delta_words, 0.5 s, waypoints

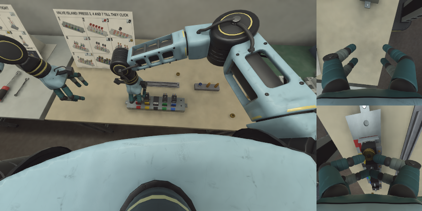R -86 481 259, 15 99 -4, 20 1 98, 14, tips 19 -15 108, 19 15 108, -19 6 108, -19 -6 108. L -349 408 246, 22 98 2, 7 0 -100, 58, tips 19 37 131, 19 -37 131, -19 -36 131, -19 37 131. Base. Camera 574, 0 92 40, 100 0 0

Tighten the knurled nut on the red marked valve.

R left 16 down 3 near 17 cw 67 tipright 1 close 14t500503499i500495498m500497498r500504497 L down 1 tipaway 0 open 1t500500500i500500500m500500500r500500500 B500500500
